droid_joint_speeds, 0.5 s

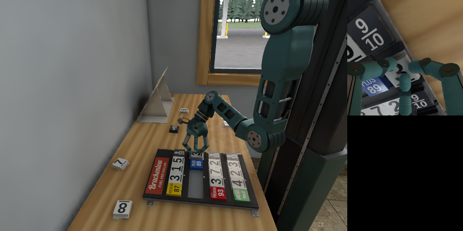R joints 82 -8 110 44 -99 101, 200 -229 37, 5 5 -100, -99 -11 -6, 18, tips 0 -24 150, 13 7 147, -12 7 146. Torso joints 812. Base. Camera 489 392 573, -25 -85 -47, -96 30 -1

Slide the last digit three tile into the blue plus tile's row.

[-0.02, -0.01, 0.02, 0.00, 0.01, 0.02, 0.65, 0.000, -0.043, 0.008, 0.041, 0.026, 0.010, -0.039, 0.023, 0.010, 0.000, 0.000, 0.000, 0.000]
